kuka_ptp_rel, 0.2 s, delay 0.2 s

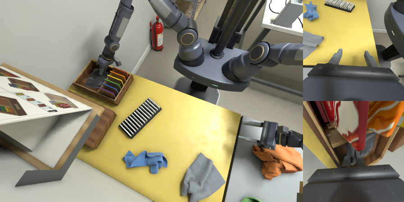R joints 68 29 14 99 -31 4 -119, 383 -638 39, 46 -34 -82, 87 0 49, 16. L joints 25 33 -4 99 31 69 -138, 420 236 104, -3 -79 -62, -100 4 0, 70. Torso joints 470. Base. Camera 740 -70 801, -36 -21 -91, -43 90 -4

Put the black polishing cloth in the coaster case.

R: PTP_REL {A1 2.87, A2 -2.74, A3 3.39, A4 1.45, A5 0.61, A6 1.73, A7 -0.70}
